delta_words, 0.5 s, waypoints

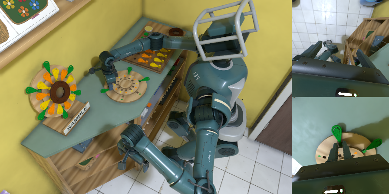R -174 1006 879, -1 100 -1, -37 1 93, 16. L -27 905 399, 0 100 1, -80 0 60, 110. Base. Camera 1840, 2 78 63, 100 -3 0

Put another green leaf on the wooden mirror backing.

R right 16 up 28 away 33 cw 4 open 4 B500500500
